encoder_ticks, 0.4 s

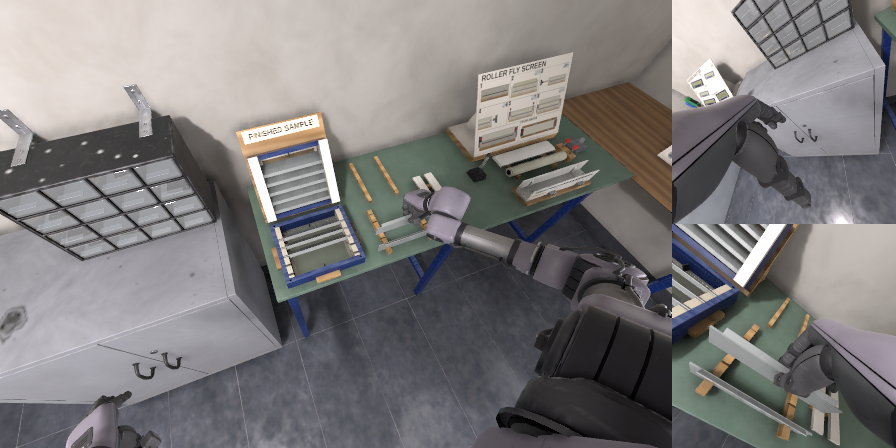R joints -23 51 93 24 -41 46, 376 -588 103, -2 1 -100, 89 -45 -2, 0, tips 15 39 124, 21 51 125, 5 51 125, -12 41 58, -27 38 54. L joints 4 19 117 -164 83 -171, 469 222 217, 0 0 -100, -100 0 0, 96, tips 15 12 123, 26 -105 124, 5 -106 125, -16 -106 122, -40 -102 103. Torso joints 609. Base. Head -48 58. Camera 206 -51 887, 35 -39 -85, -74 -67 0
1789,2632,3111,2318,1587,2567,0,15,39,124,21,51,125,5,51,125,-12,41,58,-27,38,54,2093,2268,3384,186,2994,101,96,15,12,123,26,-105,124,5,-106,125,-16,-106,122,-40,-102,103,609,0,0,2048,1502,2708

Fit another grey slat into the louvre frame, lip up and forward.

1786,2714,3167,2523,1572,2323,0,18,63,113,20,38,120,5,41,119,-12,42,56,-27,39,52,2093,2268,3384,185,2994,101,96,15,12,123,26,-105,124,5,-106,125,-16,-106,122,-40,-102,103,609,0,0,2048,1503,2708
